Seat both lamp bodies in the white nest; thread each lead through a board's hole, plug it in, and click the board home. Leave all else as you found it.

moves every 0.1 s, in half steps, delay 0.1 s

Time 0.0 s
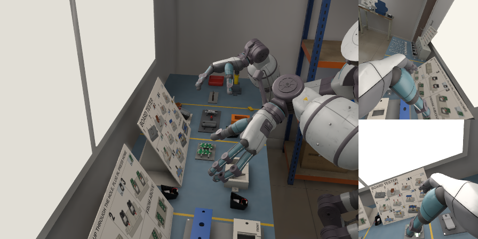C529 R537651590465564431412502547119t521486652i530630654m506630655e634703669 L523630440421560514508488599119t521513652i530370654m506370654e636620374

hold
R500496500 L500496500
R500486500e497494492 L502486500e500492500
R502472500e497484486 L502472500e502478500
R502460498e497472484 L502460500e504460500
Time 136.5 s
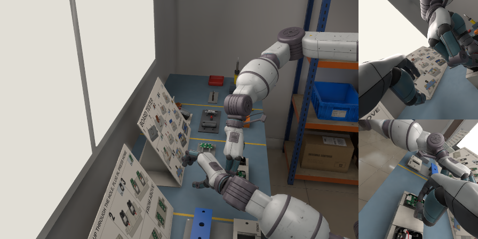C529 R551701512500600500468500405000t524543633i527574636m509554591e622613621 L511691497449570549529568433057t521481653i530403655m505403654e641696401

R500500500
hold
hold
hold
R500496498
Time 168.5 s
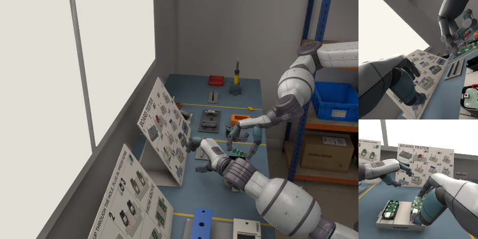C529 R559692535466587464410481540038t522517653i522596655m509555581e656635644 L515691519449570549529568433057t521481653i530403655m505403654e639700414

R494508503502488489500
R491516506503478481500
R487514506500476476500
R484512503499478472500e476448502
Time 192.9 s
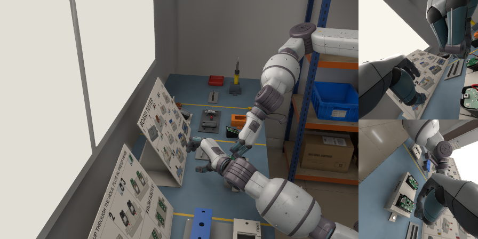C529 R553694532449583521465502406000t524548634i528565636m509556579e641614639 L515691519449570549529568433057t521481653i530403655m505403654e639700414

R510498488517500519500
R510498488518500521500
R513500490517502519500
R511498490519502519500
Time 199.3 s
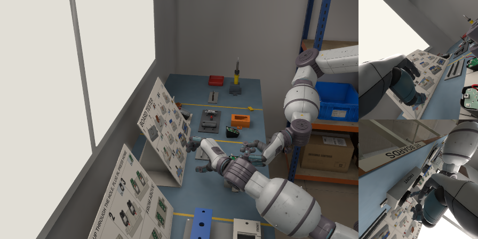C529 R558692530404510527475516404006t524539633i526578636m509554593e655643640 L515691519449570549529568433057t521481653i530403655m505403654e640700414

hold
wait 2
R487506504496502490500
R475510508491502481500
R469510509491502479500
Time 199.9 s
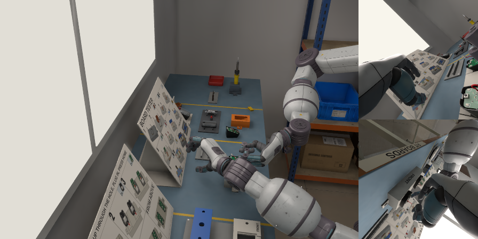C529 R555693531405517527475514404006t524539633i526578636m509554593e654642640 L515691519449570549529568433057t521481653i530403655m505403654e640700414

R473510506493502481500
R479508506496502488500
R485504505
R492502503
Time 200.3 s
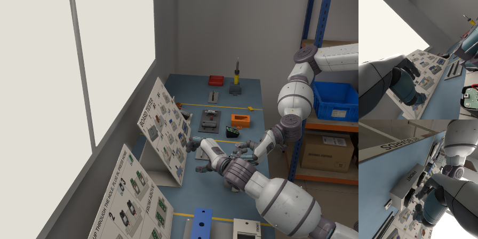C529 R551695532407526528475513404006t524539633i526578636m509554593e652639639 L515692519449570549529568433057t521481653i530403655m505403654e640700414

hold
R500500500
hold
Rt500501501i500498500
Rt500505501i500495500
Ri500495500
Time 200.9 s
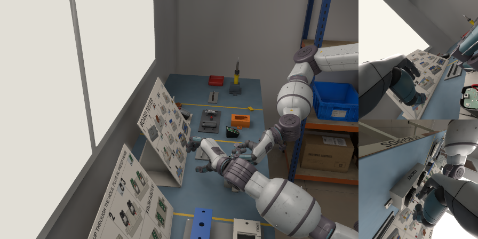C529 R551695532407526528475513404005t524540633i526576636m509554593e652639639 L515691519449570549529568433057t521481653i530403655m505403654e640700414

Rt500504500i501495500
Rt500503500i501495500
Rt500503500i501495500
Rt500504500i500495500
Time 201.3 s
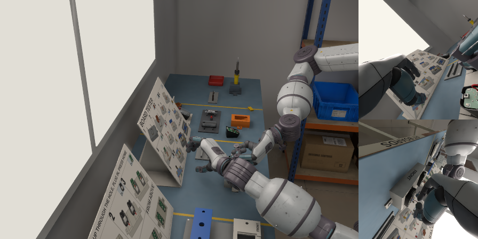C529 R551695532407526528475513404000t524545634i527570636m509554593e652639639 L515691519449570549529568433057t521481653i530403655m505403654e640700414

Rt500504500i500496500
Rt500505500
Rt500501499i500498499
Rt501502498i501497498m500500496
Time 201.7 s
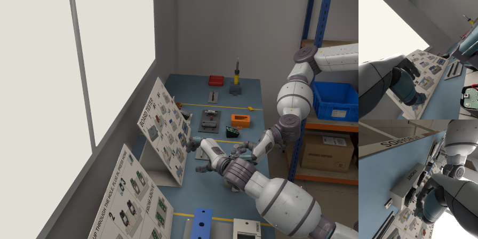C529 R551695532407526528475513404000t524549635i527567637m509554593e652639639 L515691519449570549529568433057t521481653i530403655m505403654e640700414

Rt501503497i501495497
Ri501496498m500500496
R500500500498500498500t501505498i501495498m500500496
R500498500494502491500t501507497i501493497m500500496
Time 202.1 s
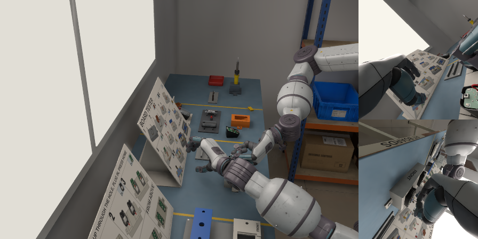C529 R551695532407526528475513404000t524548634i528566636m509555588e652639639 L515691519449570549529568433057t521481653i530403655m505403654e640700414

R500498500491504483500t501508496i501493496m500500496e486472502
R498496500488504474500i501493496m500500496
R498496502485506468500m500500496
R498496502484506464500m500500496
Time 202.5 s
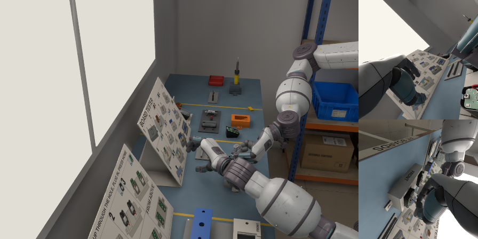C529 R551695532413540528474509404000t524548634i528566636m509555583e649632640 L515691519449570549529568433057t521481653i530403655m505403654e640700414

R498496502484506462500
R496496503484506462500m500501498
R496498503484506462500
R496498503486504462500e473432496
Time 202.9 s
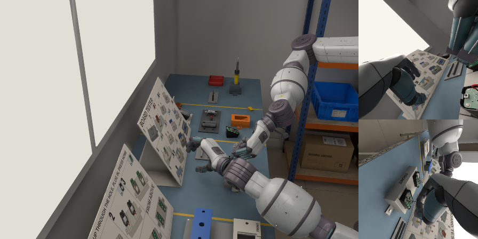C529 R551696533427564525471505404000t524548634i528566636m509555579e645622640 L515691519449570549529568433057t521481653i530403655m505403654e640700414

R497498505486504462500
R495498505486504462500
R497502505486504462500
R497500505486504462500
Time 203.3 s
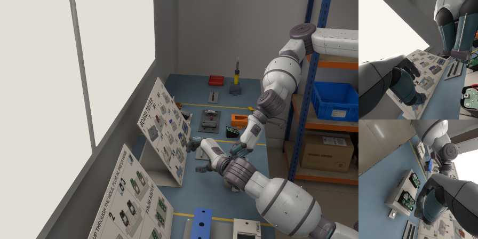C529 R551696533447583519469502405000t524548634i528566636m509556579e639608639 L515692519449570549529568433057t521481653i530403655m505403654e640700414

R496502503486502462500e466418477
R494502503486502462500e468430475
R495502505488502463500e479470481
R497502505488502463500e486506486
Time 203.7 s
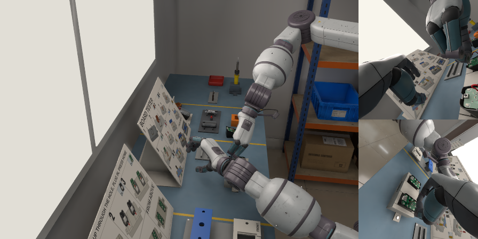C529 R552697533471595510468500405000t524548634i528566636m509556579e634597635 L515692519449570549529568433057t521481653i530403655m505403654e640700414

R499504504488502461500
R498506502487502460500
R498506502485502460500
R498506502486500462500
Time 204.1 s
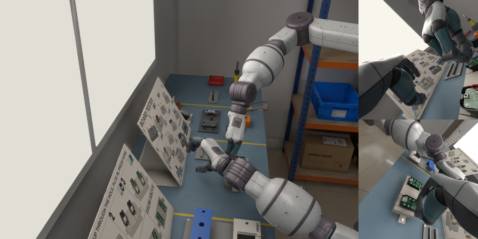C529 R552698534498600501467500406000t524548634i528566636m509556579e631603633 L515691519449570549529568433057t521481653i530403655m505403654e640700414

R498506502488500461500
R500506502488500461500
R500506502488500461500e475532470
R498508502490498461500t501507497i502492495
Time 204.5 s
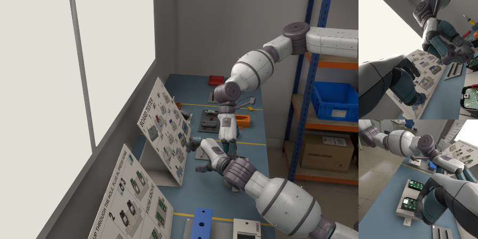C529 R553699534525596491467500406000t524548634i528566636m509556579e628612628 L515691519449570549529568433057t521481653i530403655m505403654e640700414

R498506500490498461500
R498508502490498461500
R500508502490498461500
R500506502490496461500e472534450
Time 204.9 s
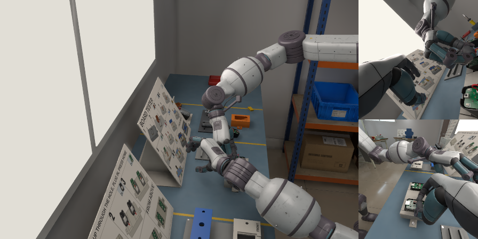C529 R554700534550585484469500405000t524548634i528566636m509556579e622620620 L515691519449570549529568433057t521481653i530403655m505403654e639700414

R500508502490496461500
R498506500490496463500e479560445
R500508500490496463500e484576442
R502508502490496465500e487562443
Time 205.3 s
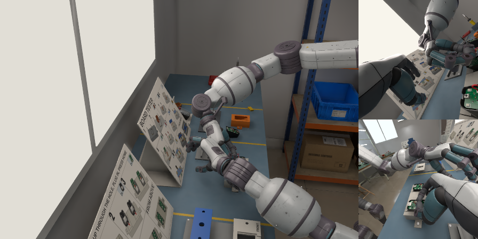C529 R555700534571567478471500404000t524548634i528566636m509556579e618632609 L515692519449570549529568433057t521481653i530403655m505403654e640700414

R502506502494496473500
R502504500497496482500
hold
hold
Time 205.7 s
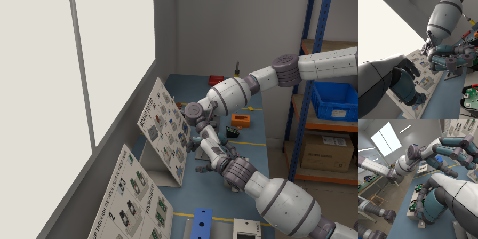C529 R556700534582553477473500404000t524548634i528566636m509556579e615637601 L515691519449570549529568433057t521481653i530403655m505403654e640700414

hold
Rt500504498i500495497
Rt500501500i500499500
Rt500499500i500501500
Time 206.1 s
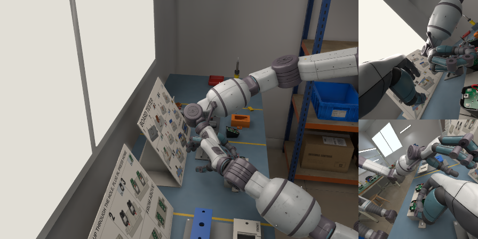C529 R556700534582553478474500404000t524548634i528566636m509556579e615637601 L515691519449570549529568433057t521481653i530403655m505403654e640700414

hold
Rt500496499i499505499m500499506
Rt500494499i499508499m500498509
Rt500492499i499509499m500498509
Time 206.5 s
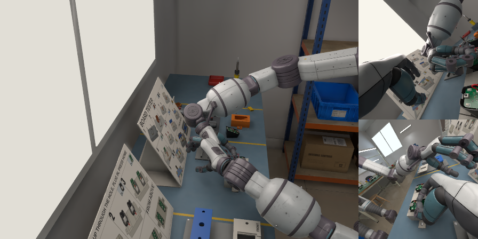C529 R556700534582553478474500404000t524546634i528569636m509555582e615637601 L515691519449570549529568433057t521481653i530403655m505403654e640700414

Rt500495500i499506500m500500507
Rm500501505
hold
hold
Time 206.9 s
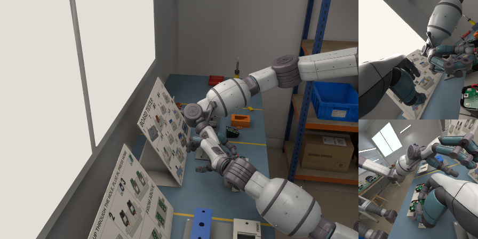C529 R556700534582553478474500404006t524539633i526577635m509554592e615637601 L515691519449570549529568433057t521481653i530403655m505403654e640700414

hold
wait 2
R500498500501502504500
R500494500502502512500
R500490500506502521500
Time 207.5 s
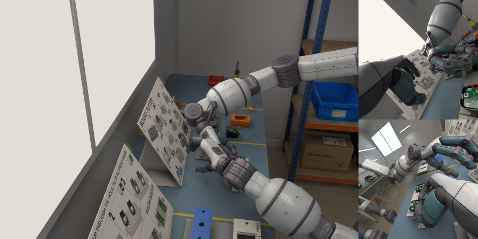C529 R555700534580556477473500404006t524539633i526577635m509554592e616636604 L515692519449570549529568433057t521481653i530403655m505403654e639700414

R502488500507500529500
R502488500508502535500
R502488500508502537500e528462558
R502488500510502537500e527460556
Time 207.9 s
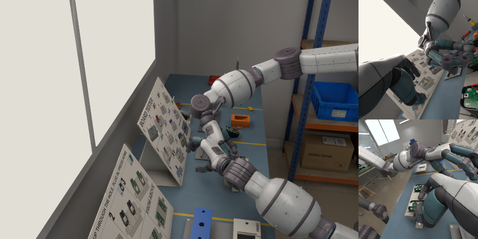C529 R555698534564574481472500404006t524539633i526577636m509554592e621629614 L515691519449570549529568433057t521481653i530403655m505403654e640700414

R502488500510502537500e531464554
R502488500508502537500e533470551
R502488500508502539500e532468549
R504492499508502537500e534472545
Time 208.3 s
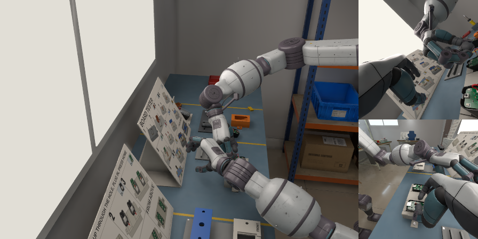C529 R555697534542590487471500404006t524539633i526577636m509554592e627622624 L515691519449570549529568433057t521481653i530403655m505403654e639700414

R504492499508502537500e533474541
R504490499508502537500e533474539
R506494497508502537500e530476536
R504496499508502537500
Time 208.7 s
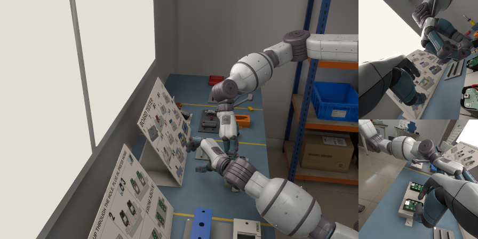C529 R555696534517598493470499405006t524539633i526577636m509554592e633617632 L515692519449570549529568433057t521481653i530403655m505403654e640700414

R504494499508502537500
R506496497508502537500
R506498499508502537500e522476523
R504496499508502535500
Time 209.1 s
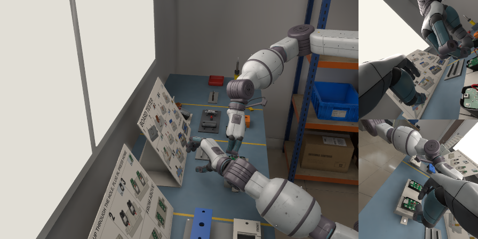C529 R554695534490600500469497405006t524539633i526577636m509554592e639612638 L515691519449570549529568433057t521481653i530403655m505403654e640700414

R504498499507500529500
R504498497506500521500
hold
R500502500501500504500
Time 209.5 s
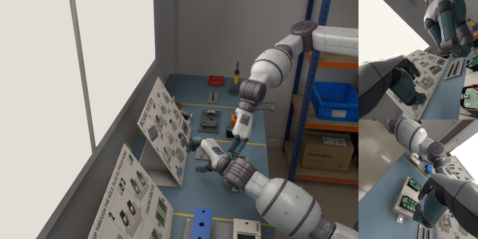C529 R554695534475597504469496405006t524539633i526577636m509554592e641610640 L515691519449570549529568433057t521481653i530403655m505403654e640700414

hold
hold
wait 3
R504508499t500502500
R506514501t500504499i500498499
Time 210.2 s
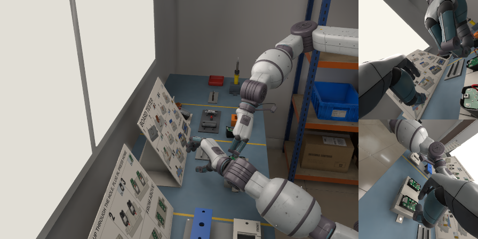C529 R554695534474597504470496405006t524539633i526577636m509554592e642611641 L515691519449570549529568433057t521481653i530403655m505403654e640700414

R506518501t500502500i500498500e500502500
R502514500i500499499
R498512500t500503499i500497499m500500498
R496510501t501506498i501495498m500499496
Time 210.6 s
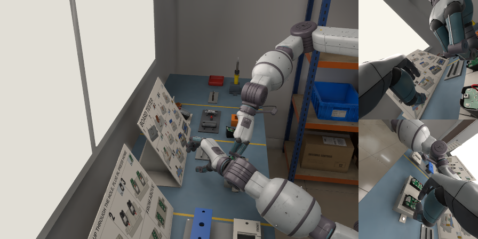C529 R555698534474597504470496405002t524542633i527575635m509554592e641611640 L515691519449570549529568433057t521481653i530403655m505403654e640700414

hold
Rt500497501i500502501m500500503
Rm500500503
Rm500501503
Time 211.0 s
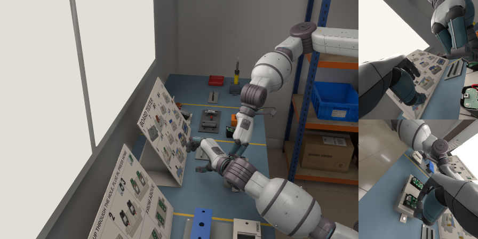C529 R555699534474597504470496405000t525545632i527573634m509554591e641612640 L515691519449570549529568433057t521481653i530403655m505403654e640700414

hold
hold
Rt500504500i500497500
Rt500506500i500496500
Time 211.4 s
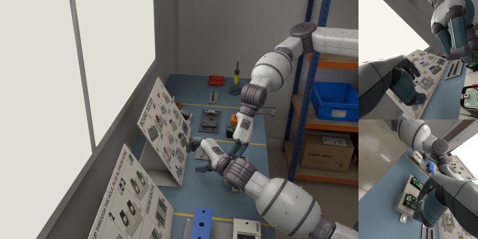C529 R555699534474597504470496405001t524543633i527574635m509554593e641612640 L515691519449570549529568433057t521481653i530403655m505403654e640700414

Ri500496500
Rt500504500i501496500
Rt500503500i501496500
Rt500503500i501496500
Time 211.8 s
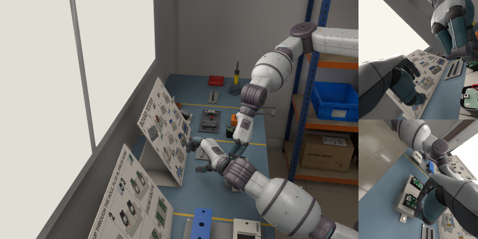C529 R555699534474597504470496405000t524548633i528569635m509554593e641612640 L515691519449570549529568433057t521481653i530403655m505403654e640700414

Rt500499500i500495500
Rt500501499i500498499
Rt500504498i500496498m500500497
Rm500499496
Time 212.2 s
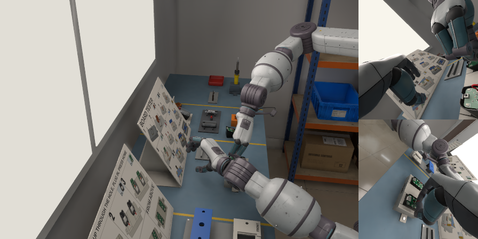C529 R555699534474597504470496405000t524548633i528567636m509555592e641612640 L515691519449570549529568433057t521481653i530403655m505403654e640700414

Rm500500496
Rt501505498i501496498m500500496
Rt501506497i501495497m500500496
Rm500500496
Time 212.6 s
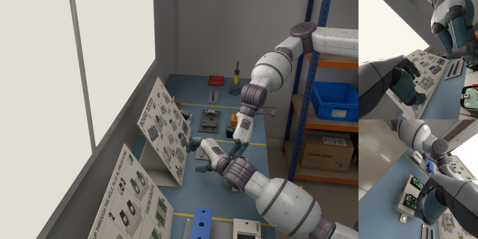C529 R555699534474597504470496405000t524548634i528567636m509554586e641612640 L515691519449570549529568433057t521481653i530403655m505403654e640700414

Rt501507497i501494497m500500497
R498502500497500496500t501507496i501494496m500501497
R496502501492498491500
R494502501488498486500t501509496i501493496m500501498
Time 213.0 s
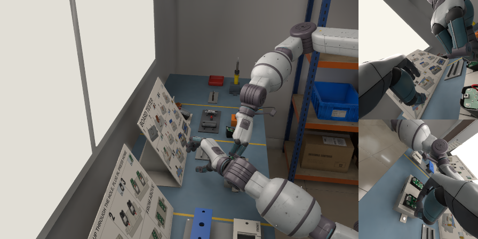C529 R555699534477597502470495405000t524549633i528567636m509555582e641612640 L515691519449570549529568433057t521481653i530403655m505403654e640700414

R492504503485498484500
R494506503488498488500t501509495i502492495m500500498
R498506500
R500506500
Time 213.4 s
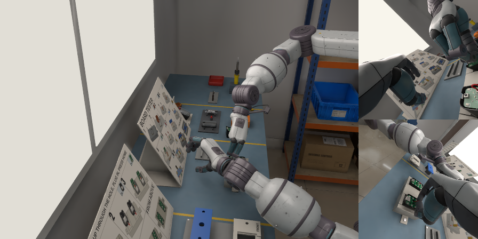C529 R554700534485599494470489405000t524549634i528567636m509556580e641616639 L515692519449570549529568433057t521481653i530403655m505403654e640700414

hold
R502504502m500500499
hold
R505504503
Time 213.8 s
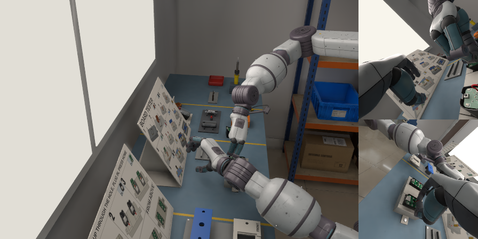C529 R554700534485599494470489405000t524549633i528567636m509555579e642616640 L515691519449570549529568433057t521481653i530403655m505403654e640700414

R505504503
R505504503501500496500
R502504502504500489500
R500506500507498483500
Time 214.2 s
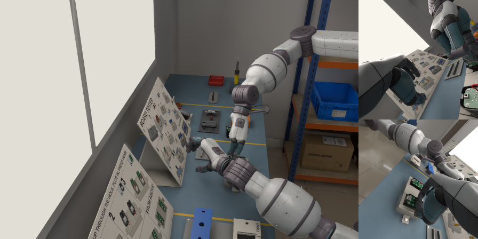C529 R555701535488599495470491405000t524549633i528567636m509555579e641616639 L515691519449570549529568433057t521481653i530403655m505403654e640700414

R496506499511492478500e463488472
R495500497511496480500
R496500499508512485500
R496500499503516493500
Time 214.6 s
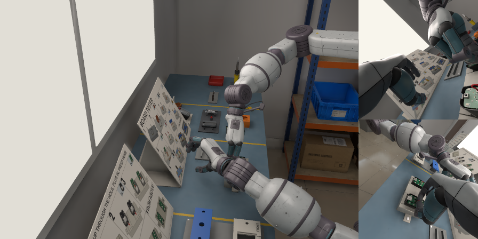C529 R555701534502600501469501405000t524549633i528567636m509555579e635613635 L515692519449570549529568433057t521481653i530403655m505403654e639700414

R498500500500502502500
R498500498499494506500
R498500498499494504500
hold
